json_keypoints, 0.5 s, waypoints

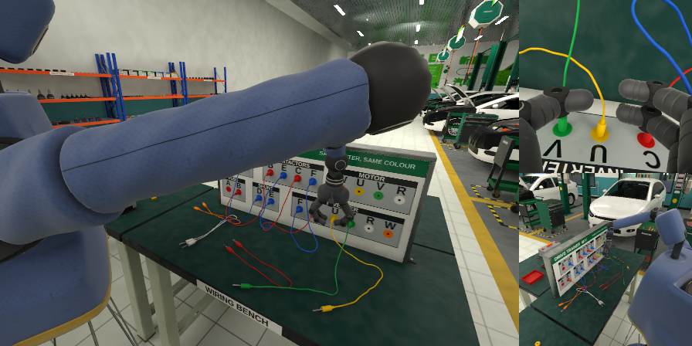R 892 -192 152, 12 6 -99, -52 86 -1, 25, tips 0 -24 159, 15 23 160, -15 23 160. Base. Camera 221 -688 642, 53 78 -34, 83 -56 1
{"arm": {"points": [877.7, -199.4, 271.2, 903.6, -211.4, 152.5, 880.3, -173.0, 152.0], "thumb": [0.0, -24.5, 158.5], "index": [15.2, 23.0, 159.8], "middle": [-15.2, 22.9, 159.7]}, "base": [0.0, 0.0, 0.000]}

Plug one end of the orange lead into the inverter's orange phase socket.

{"arm": {"points": [730.7, -77.4, 293.6, 759.1, -74.1, 174.9, 720.2, -51.1, 174.8], "thumb": [0.0, -24.4, 158.6], "index": [15.2, 23.2, 159.7], "middle": [-15.2, 23.1, 159.9]}}
